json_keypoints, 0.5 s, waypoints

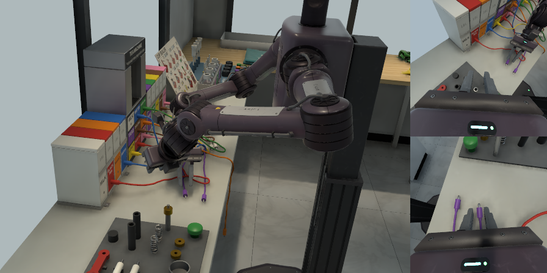R 400 50 818, -15 55 -82, 96 27 0, 24. L 442 301 1015, 43 -52 -74, -76 -64 0, 24. Base. Camera 181 1315 1620, 11 -89 -44, -99 -15 5
{"right": {"points": [418.6, -15.9, 916.0, 379.0, 44.4, 817.6, 421.7, 56.3, 817.7]}, "left": {"points": [390.1, 362.7, 1103.8, 424.7, 286.7, 1014.9, 458.5, 315.1, 1014.7]}, "base": [0.0, 0.0, 0.000]}

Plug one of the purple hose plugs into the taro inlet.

{"right": {"points": [419.7, -15.8, 882.6, 380.5, 44.7, 784.2, 423.3, 56.3, 784.2]}, "left": {"points": [390.2, 362.8, 1103.8, 424.8, 286.8, 1014.9, 458.6, 315.2, 1014.6]}, "base": [-0.1, -0.1, 0.000]}
